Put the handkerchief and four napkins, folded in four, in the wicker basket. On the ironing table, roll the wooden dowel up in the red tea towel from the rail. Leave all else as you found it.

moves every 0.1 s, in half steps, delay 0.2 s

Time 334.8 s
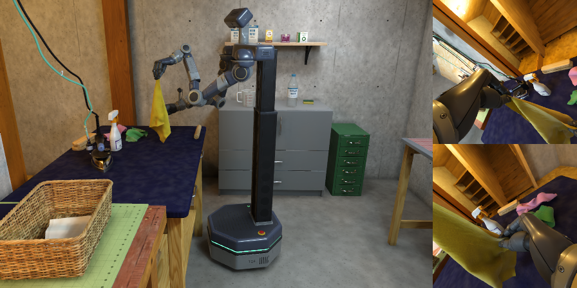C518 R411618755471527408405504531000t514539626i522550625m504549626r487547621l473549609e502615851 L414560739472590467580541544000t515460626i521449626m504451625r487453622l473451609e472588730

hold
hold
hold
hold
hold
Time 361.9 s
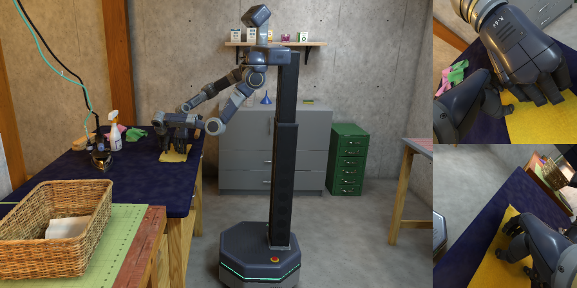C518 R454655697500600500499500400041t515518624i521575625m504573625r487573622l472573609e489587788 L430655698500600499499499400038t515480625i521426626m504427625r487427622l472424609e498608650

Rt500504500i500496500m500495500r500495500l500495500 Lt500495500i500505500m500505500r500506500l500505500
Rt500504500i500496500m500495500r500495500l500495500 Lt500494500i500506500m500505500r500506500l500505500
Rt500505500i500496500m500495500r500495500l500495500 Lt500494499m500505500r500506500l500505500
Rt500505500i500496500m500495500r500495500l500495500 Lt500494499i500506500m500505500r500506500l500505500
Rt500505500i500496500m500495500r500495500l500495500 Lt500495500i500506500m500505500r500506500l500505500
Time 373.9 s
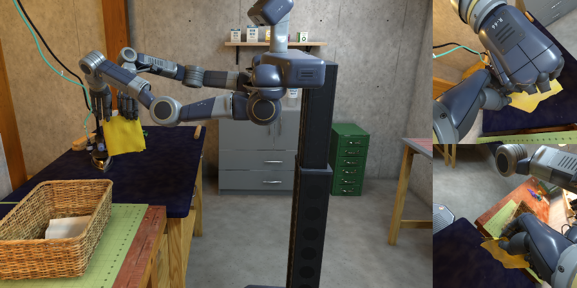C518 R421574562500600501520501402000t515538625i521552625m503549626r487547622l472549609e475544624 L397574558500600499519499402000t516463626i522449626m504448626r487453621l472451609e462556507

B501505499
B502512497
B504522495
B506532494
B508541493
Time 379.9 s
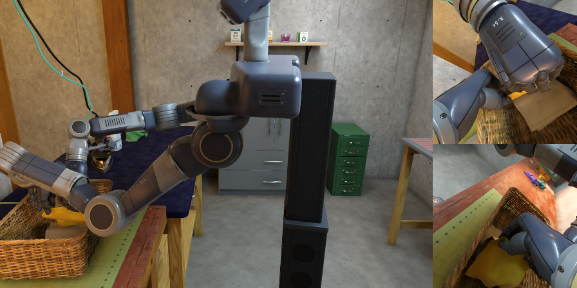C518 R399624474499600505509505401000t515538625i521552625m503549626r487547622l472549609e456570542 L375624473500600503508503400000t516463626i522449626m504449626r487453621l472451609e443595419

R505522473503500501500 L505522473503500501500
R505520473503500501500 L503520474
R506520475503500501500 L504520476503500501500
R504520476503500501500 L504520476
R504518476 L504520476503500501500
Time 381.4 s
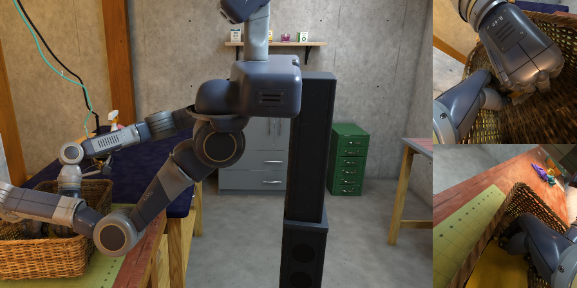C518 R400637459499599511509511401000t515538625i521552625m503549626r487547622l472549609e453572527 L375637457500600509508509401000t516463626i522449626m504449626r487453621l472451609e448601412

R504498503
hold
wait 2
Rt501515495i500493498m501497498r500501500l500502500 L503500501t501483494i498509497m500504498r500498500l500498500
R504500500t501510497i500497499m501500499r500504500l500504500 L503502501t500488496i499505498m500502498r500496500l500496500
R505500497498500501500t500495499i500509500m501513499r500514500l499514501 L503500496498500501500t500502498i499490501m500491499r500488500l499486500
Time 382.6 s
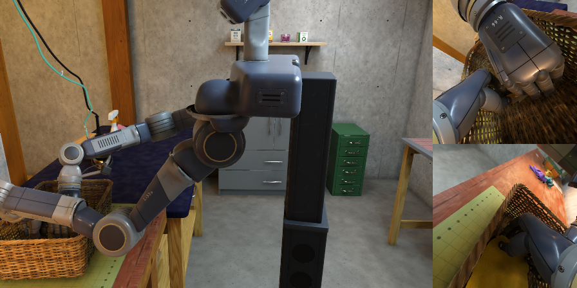C518 R400636456500600507509507401013t515533624i521561626m504561626r488559621l472561609e454573526 L375636455499600505508505400009t515465624i521442627m504441626r487442621l472441609e448601411

R504486498496500500500t500494500i500506500m500506500r500507500l500507500 L503486496496500500500t500508500i500493499m500492500r500491500l500491500
R503480501496500500500t500497500i500502500m500502500r500503500 L503480501496500500500t500502500i500499500m500498500r500497500l500496500
R502472504t500496500i500504500m500504500r500504500l500505500e496486506 L504472503496500500500t500506500i500494500m500494500r500494500l500493500
R504466504497500499500t500497500r500503500e496482511 L503464505t500503500i500498500m500497500r500498500l500497500
R504460504496500500500t500497500i500502500m500502500l500502500 L503460505498500501500t500504500i500496500m500496500r500496500l500496500
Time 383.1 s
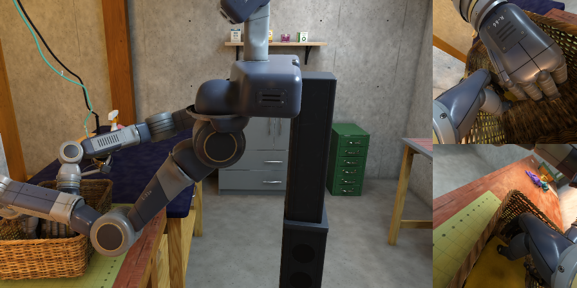C518 R400633454500600503509503400027t515526624i521568626m504568625r488569622l472571609e453572527 L375633453500600501508501400024t515473624i521433626m504434626r487433621l472431610e446599411

R503458505t500497500i500502500m500502500r500502500l500502500 L504458504497500499500e486482494
R503456505 L503456505t500503500i500497500m500498500r500497500l500497500
R503454505t500498500i500502500m500502500r500502500l500502500 L502456504t500503500m500498500r500498500
R504454507 L502454508
R502450513t500498500i500502500m500502500r500502500l500502500 L504450512t500502500i500498500m500498500r500498500l500498500
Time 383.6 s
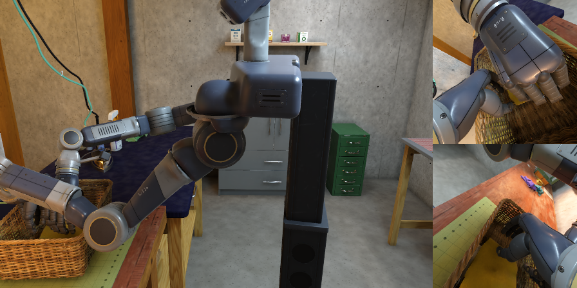C518 R400622455500600501509501400034t515522624i521571626m504571626r488572622l472574609e452568531 L375622454501600499509499400033t515477624i521429626m504429626r487428621l472426610e443595410

R503446514 L503444514
R503442514t500498500i500502500m500502500r500502500l500502500e496468511 L503442516t500502500i500498500m500498500r500498500l500498500
R503440516e496466511 L502440517
R502442517e496470506 L502442517
R504464512 L503464510
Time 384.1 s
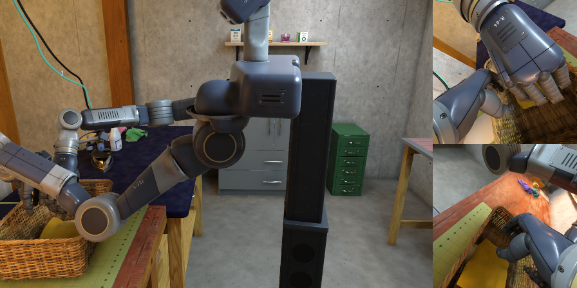C518 R400607458500600501509501400039t515520624i521574626m504574626r488574622l472576609e452560535 L375607457501600499508499400039t515480624i521426626m504426626r487426621l473424610e438589412

hold
L503498501
R502500499
R502498504500502500500
R507498523498516501500 L508498494502494504500
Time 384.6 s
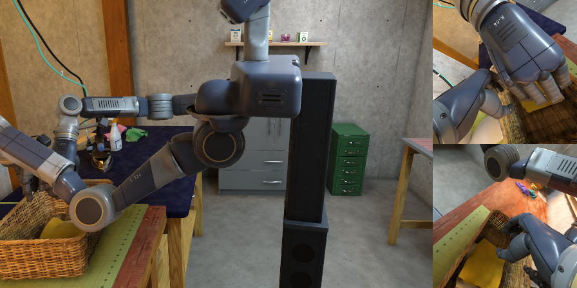C518 R400601460500600501509501400040t514519624i521574626m504574626r488575622l472577609e452558536 L375601459501600499509499400040t515481624i521426626m504426626r487425621l473423610e437586413

R512496543496530504500 L514498488504488504500
R515496553496534504500 L518496487507488501500
R517496552495536503500i500501500m500501500l500501500e532506574 L518496487507488501500
R515498548495536503500e533504566 L516496483506488504500
R513496549496534502500t501499500r500501500e534502559 L515496481506488504500
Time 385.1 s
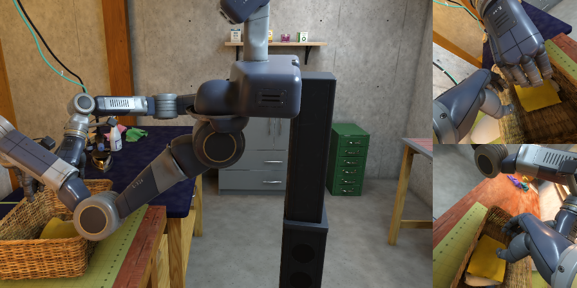C518 R402600469498600499487498401040t514519624i521574626m504574626r488575622l472577609e458560553 L378600456499600503516503401040t515481624i521426626m504426626r487425621l473423610e441592410

R513498549496534502500e537500557 L514496484507488501500
R513496549497536504500e537498553 L515498486507488501500
R513496549497536504500e536496547 L517498485505488502500
R513496549495536503500t500499500e541496547 L517496485505488502500
R515498548495534503500e542494544 L514496484508488503500
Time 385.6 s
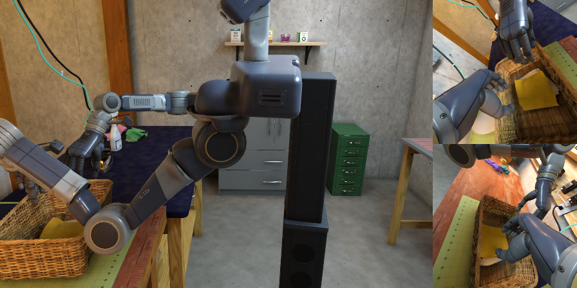C518 R405600483494600496454494411042t515519624i521575626m504575626r488576622l472578609e469560569 L381600452496599509528510404040t515481624i521426626m504426626r487425621l473423610e446599408

R514498547496534502500i500501500m500501500r500501500l500501500 L514498484508488503500
R512496547496536502500 L517498485505488502500
R512496547495536503500 L516496483505488502500
R514498547496534504500 L514496484508488503500
R515498548497534504500t500499500e537496526 L515498486507488501500
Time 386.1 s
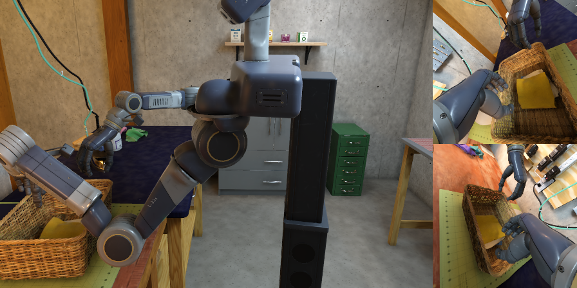C518 R408599496489599494427488433043t515518624i521576626m504576626r487577622l472578609e480559580 L385599448492599515539517409040t515481624i521426626m504426626r487425621l473423610e452605406

R513496549496536502500e533492522 L516498483505488502500
R512496547496536502500i500501500l500501500 L516496483506486504500
R512498547496536502500 L514496484507488501500
R512498543496532502500 L513498485505490502500
R508498525498520501500 L509498491504494503500
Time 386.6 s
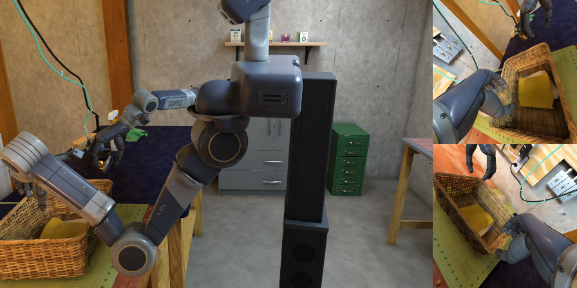C518 R411598510485599495409484462045t515517624i521576626m504576626r487577622l472579609e491559586 L388598444487597520549524416040t515481624i521426626m504426626r487425621l473423610e458610406

R504498507 L505498497
hold
hold
hold
hold
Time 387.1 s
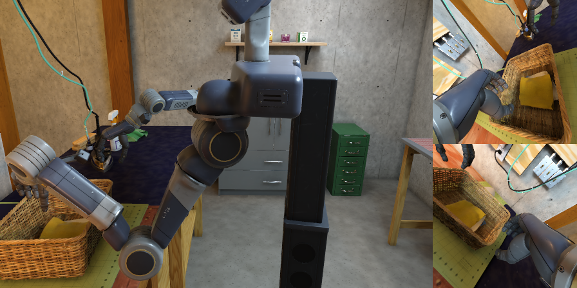C518 R412598515483599495405483473045t515517624i521577626m504576626r487577622l472579609e493560587 L389598442486597522552526419040t515481624i521426626m504426626r487425621l473423610e460611406

R504500498
hold
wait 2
B500498501
B498491502
B496480504
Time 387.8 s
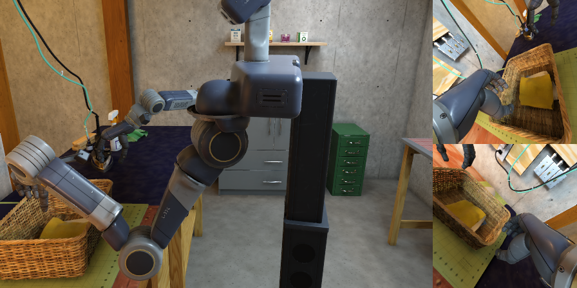C518 R412598514484599496405483473045t515517624i521577626m504576626r487577622l472579609e492560587 L390598442486597522552526419040t515481624i521426626m504426626r487425621l473423610e460611406

B495470507
B494461509
R504500509 B492454510
B491447511
B491442513
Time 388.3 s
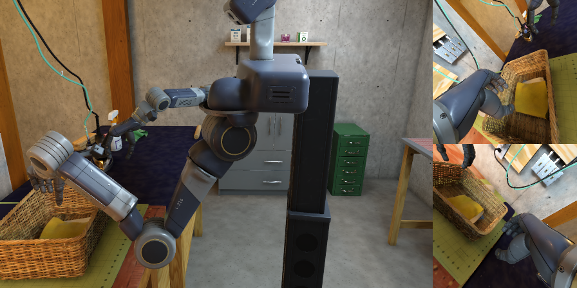C518 R417598528484599495406483471045t515517624i521577626m504576626r487577622l472579609e496560603 L397598455485597522554526420040t515481624i521426626m504426626r487425621l473423610e469611421

B491439514
B490438514
B490438513
B490440513
B491443513
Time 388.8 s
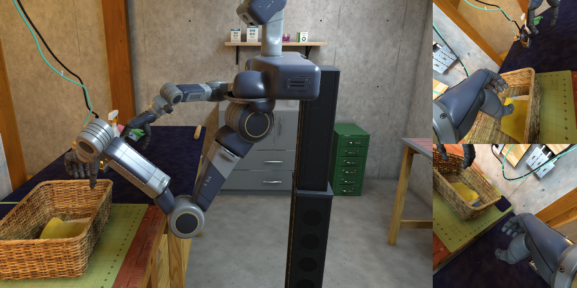C518 R426599554484599494408483466045t515517624i521577626m504576626r487577622l472579609e501560633 L410598480484597521558526423040t515481624i521426626m504426626r487425621l473423610e483611450

B491448512
B492454510
B494462509
B496471507
B497480504
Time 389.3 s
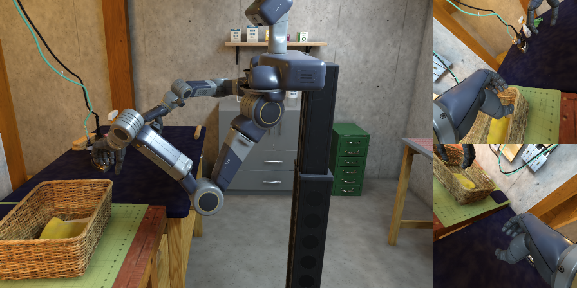C518 R433598576484598493409483462045t515517624i521577626m504576626r487577622l472579609e503560658 L420598502483597520562526426040t515481624i521426626m504426626r487425621l473423610e494611474

B498490502
B499496501
B500496500
B501491500
B502486500
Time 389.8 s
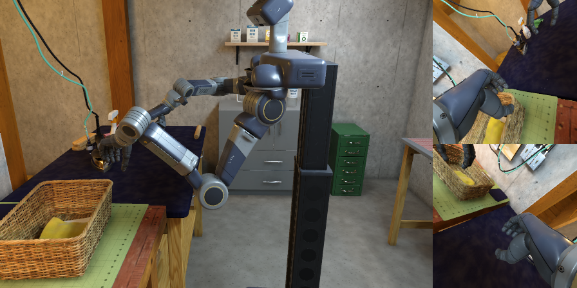C518 R433598580484599494410483461045t515517624i521577626m504576626r487577622l472579609e504560663 L421598505483596520562526426040t515481624i521426626m504426626r487425621l473423610e496611480

B503481500
B503476500
B504471500
B504468500
B505464500
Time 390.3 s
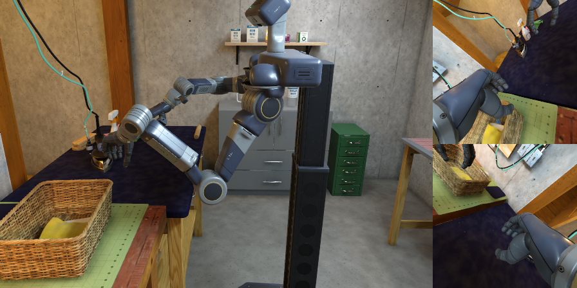C518 R433599592484599494410483461045t515517624i521577626m504576626r487577622l472579609e503560675 L420598518483597520562526426040t515481624i521426626m504426626r487425621l473423610e495611491

B505460500
B506457500
B506453500
B506449500
B507446500
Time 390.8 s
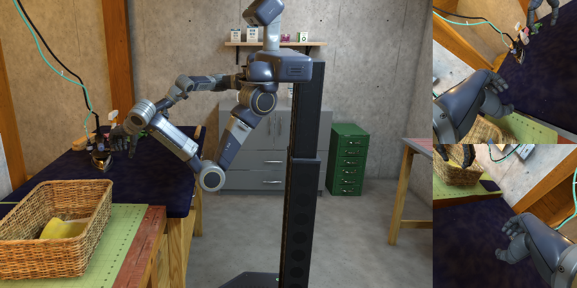C518 R432598615484599494410483461045t515517624i521577626m504576626r487577622l472579609e502560698 L419598541483597520562526426040t515481624i521426626m504426626r487425621l473423610e494611514

B508444500
B508441500
B508439500
B508437500
B508435500
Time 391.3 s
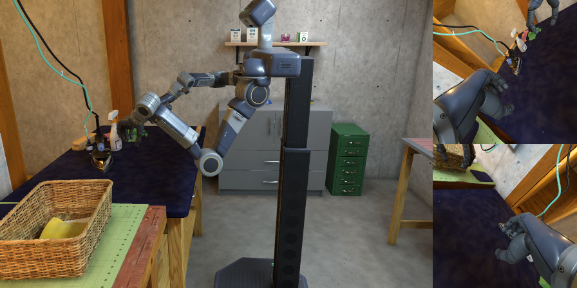C518 R430599648484599494410483461045t515517624i521577626m504576626r487577622l472579609e500560731 L418598573483597520562526426040t515481624i521426626m504426626r487425621l473423610e492611547

B508433500
B509433499
B509432499
B509431500
B509431501
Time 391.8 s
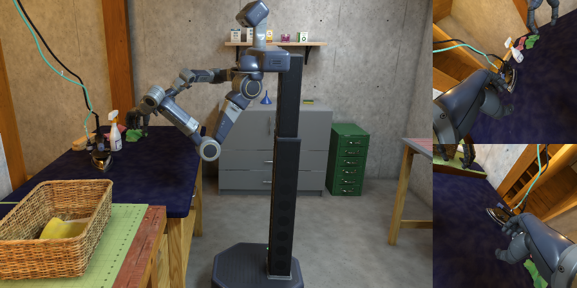C518 R429598686484599493410483461045t515517624i521577626m504576626r487577622l472579609e499560768 L416598611483597520562526426040t515481624i521426626m504426626r487425621l473423610e491611585

B509431500
B509431500
B509432500
B508434500
B508435500
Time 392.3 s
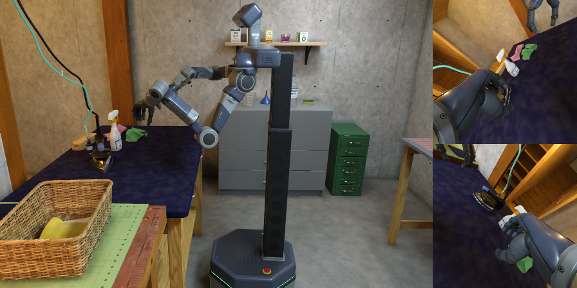C518 R427598725484599493410483461045t515517624i521577626m504576626r487577622l472579609e497560807 L414598650483597520562526426040t515481624i521426626m504426626r487425621l473423610e489611624

B508437500
B508439500
B508441500
B508443500
B507446500
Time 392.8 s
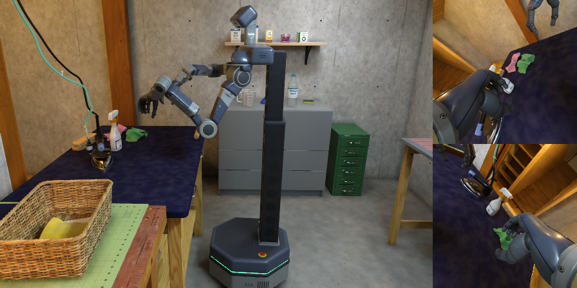C518 R425598757484599493410483461045t515517624i521577626m504576626r487577622l472579609e496560836 L413598683483597520562526426040t515481624i521426626m504426626r487425621l473423610e488611652

B506449500
B506452500
B506456500
B505460500
B505464500
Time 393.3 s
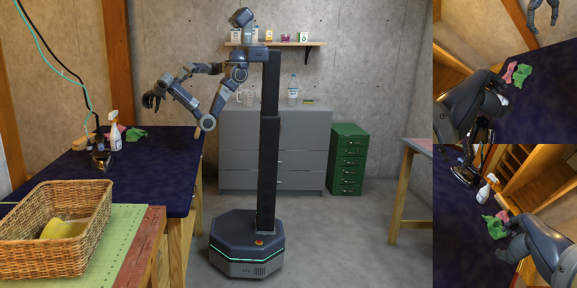C518 R424598789484599493410483461045t515517624i521577626m504576626r487577622l472579609e494560871 L412598714483597520562526426040t515481624i521426626m504426626r487425621l473423610e486611687

B504468500
B504472500
B503476500
B502481500
B502485500
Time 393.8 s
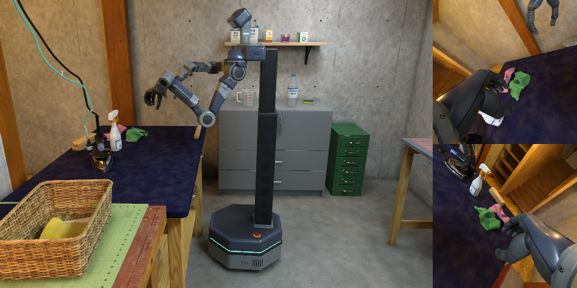C518 R423599806484599493410483461045t515517624i521577626m504576626r487577622l472579609e493560889 L411598732483597520562526426040t515481624i521426626m504426626r487425621l473423610e485611705

B502490500
B501495500
hold
hold
hold
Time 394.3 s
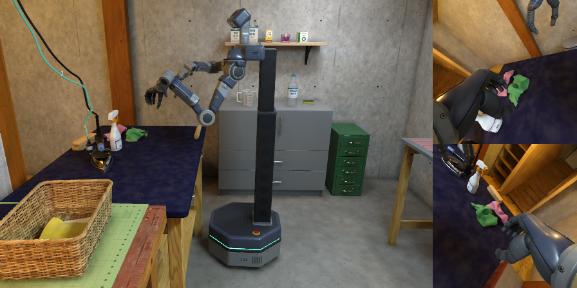C518 R423599811484599493410483461045t515517624i521577626m504576626r487577622l472579609e493560893 L410598737483597520562526426040t515481624i521426626m504426626r487425621l473423610e485611710

hold
hold
L483530524505498506500
L467560545512494512500t500499500i500501500m500501500r500501500l500501500
L463570552515492513500
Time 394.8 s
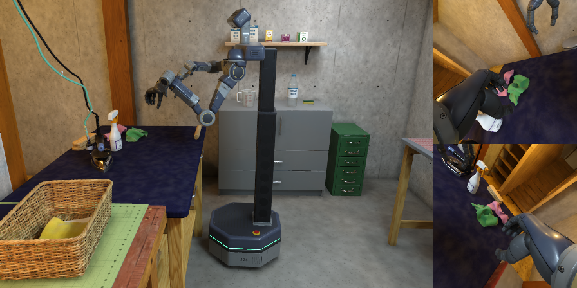C518 R423598811484599493410483461045t515517624i521577626m504576626r487577622l472579609e493560893 L408601738481596521562529427040t515481624i521426626m504426626r487425621l473423610e487612711

L461566548514492515500t500498500i500502500
L461564548514492515500t500499500i500501500
L461562548516494514500i500501500m500501500r500501500l500501500
L460558546516494514500
L459556544514492515500
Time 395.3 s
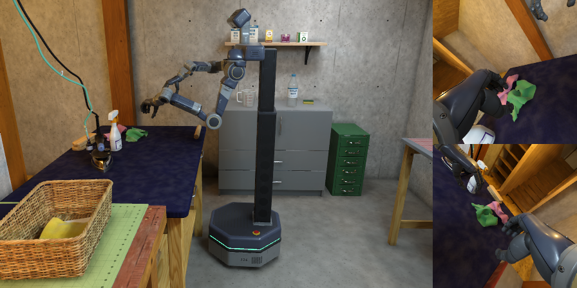C518 R423598811484599493410483461045t515517624i521577626m504576626r487577622l472579609e493560893 L397619752468589533562546436037t515479624i521427626m504427626r487426621l473424610e496618719

L461554544514492515500
L463552543513492513500
L462550541512494514500
L461546539512494514500
L460544537511492513500
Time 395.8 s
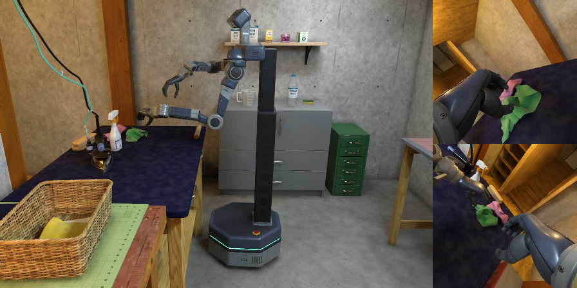C518 R423598811484599493410483461045t515517624i521577626m504576626r487577622l472579609e493560893 L385633765455579541558561447037t515479624i521428626m504428626r487427621l473425610e497619723

L465540533508492512500
L481524520506496508500
hold
hold
hold
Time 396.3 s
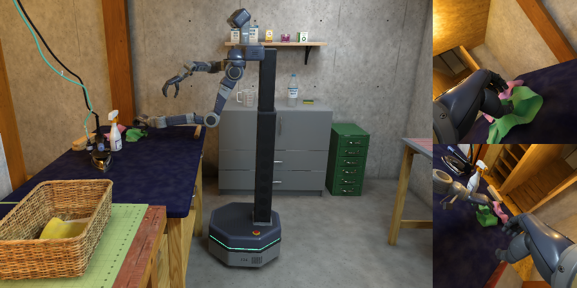C518 R423599811484599493410483461045t515517624i521577626m504576626r487577622l472579609e493560893 L377642772447572544555569454037t515479624i521428626m504428626r487427621l473425610e493617727

hold
hold
L501498497
hold
L501498497
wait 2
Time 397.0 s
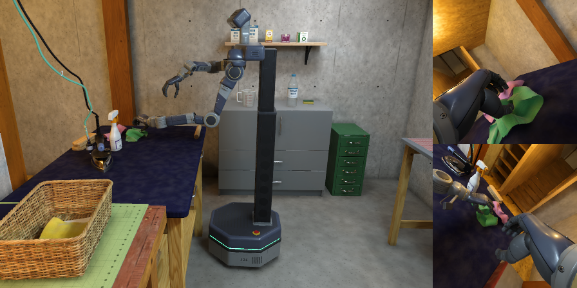C518 R423598811484599493410483461045t515517624i521577626m504576626r487577622l472579609e493560893 L377642772447572544555569454037t515479624i521428626m504428626r487427621l473425610e493617727

L495512509
L489524519
L486524520
L485520519
L485514519
L484510517
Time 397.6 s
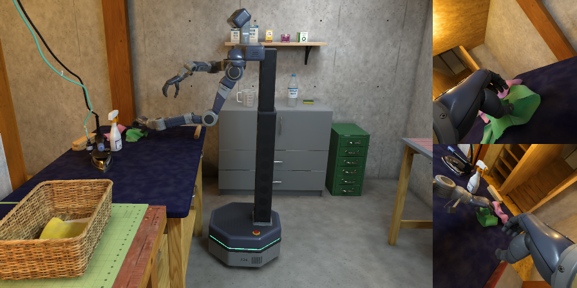C518 R423599811484599493410483461045t515517624i521577626m504576626r487577622l472579609e493560893 L374646776447572544555569454037t515479624i521428626m504428626r487427621l473425610e488615730

L482506518
L481504516
L488502508
L498498501
hold
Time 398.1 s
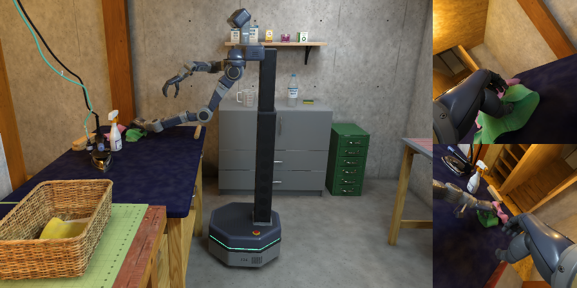C518 R423599811484599493410483461045t515517624i521577626m504576626r487577622l472579609e493560893 L368649781447572545555569454037t515479624i521428626m504428626r487427621l473425610e481610733

L504498498
hold
hold
L500502500
L498504501t500496500i500505500m500505500r500504500l500503500
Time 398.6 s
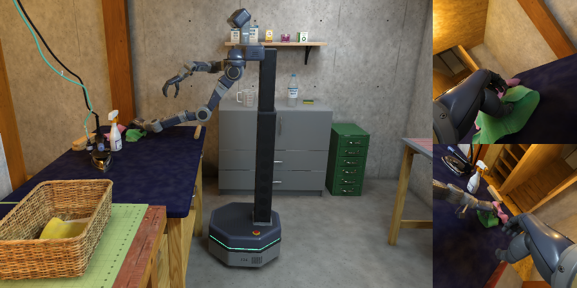C518 R423598811484599493410483461045t515517624i521577626m504576626r487577622l472579609e493560893 L368649781447572544555569454037t515479624i521428626m504428626r487427621l473425610e481610733

L498502501t500495500i500506500m500506500r500505500l500504500
Li500506500m500506500r500505500
Lt500496500i500506500m500506500r500505500l500504500
Lt500496500i500506500m500506500r500505500l500505500
Lt500496500i500507500m500506500r500505500
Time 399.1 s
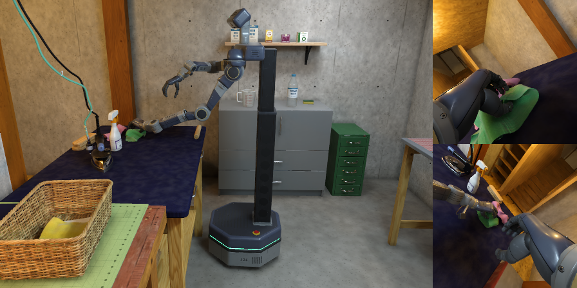C518 R423599811484599493410483461045t515517624i521577626m504576626r487577622l472579609e493560893 L367650781447572544555569454026t515475624i521434626m504434626r487432621l473429610e480609734

L504498498t500495500i500507500m500506500r500505500l500506500
Lt500495500i500507500m500506500r500505500l500506500
Lt500495500i500507500m500506500r500505500l500506500
Lt500495500i500507499m500506499r500505500l500506500
Lt500495500i500507499m500506500r500505500l500506500
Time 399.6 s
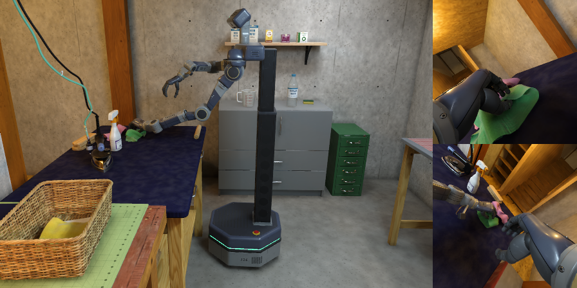C518 R423599811484599493410483461045t515517624i521577626m504576626r487577622l472579609e493560893 L367650781447572544555569454010t515468624i521444626m504443626r487440622l473437610e480609734

Lt500495500i500506499m500506500r500505500l500506500
Lt500495500m500505500r500505500l500506500
Lt500493499m500505499r500505500l500506500
Lt500494499i499503499m500503499r500507500l500506499
Lt501487496i499506498m500505498
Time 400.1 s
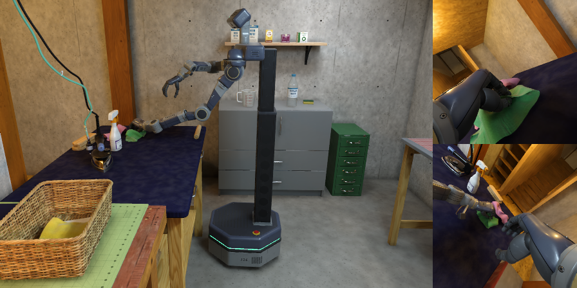C518 R423599811484599493410483461045t515517624i521577626m504576626r487577622l472579609e493560893 L367650781447572544555569454000t515465626i521451625m504450626r487447622l472446610e480609734

Lt502482494i499509496m501506497
Lt502480493i499510496
hold
hold
hold
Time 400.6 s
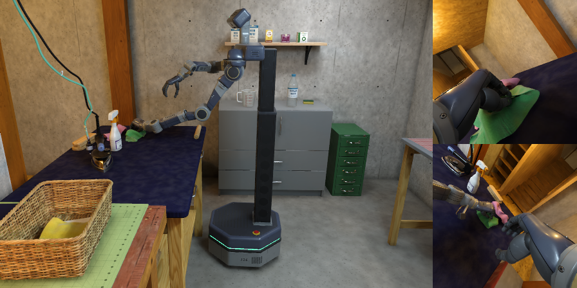C518 R423599811484599493410483461045t515517624i521577626m504576626r487577622l472579609e493560893 L367650781447572544555569454000t514464625i522452625m504451626r487453622l473451609e480609734

hold
hold
hold
L503498496
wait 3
L506484495498498496500
L510468493496498496500
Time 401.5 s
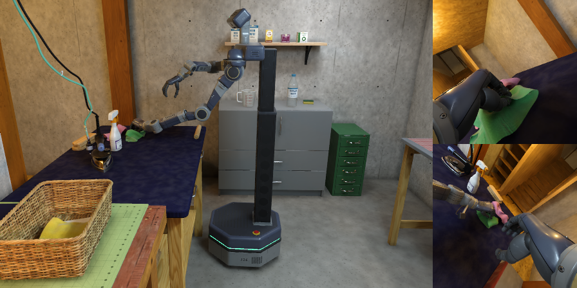C518 R423599811484599493410483461045t515517624i521577626m504576626r487577622l472579609e493560893 L367650781447572544555569454000t514463625i522452625m504451626r487453622l473451609e480609734

L511462495496498496500
L511462495496498496500
L510462493497498495500
L511464495497498495500
L511464495496498496500
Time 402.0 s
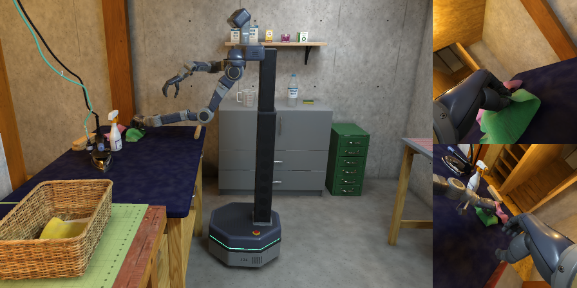C518 R423598811484599493410483461045t515517624i521577626m504576626r487577622l472579609e493560893 L369642779449576540559565452000t514463625i522452625m504451626r487453622l473451609e485613729

L511466495497498495500
L506478495498498496500
hold
hold
hold
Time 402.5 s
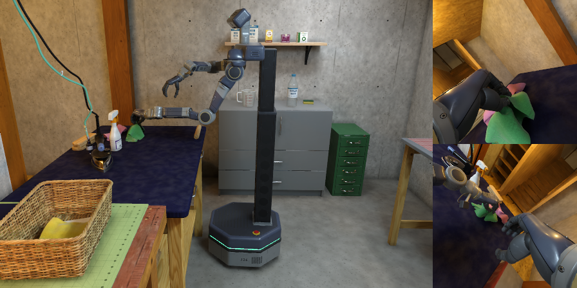C518 R423598811484599493410483461045t515517624i521577626m504576626r487577622l472579609e493560893 L371635778451579537563561452000t514463625i522452625m504451626r487453622l473451609e486614727

hold
L503498501
hold
hold
hold
R504502498489502496500 L508470494499496498500
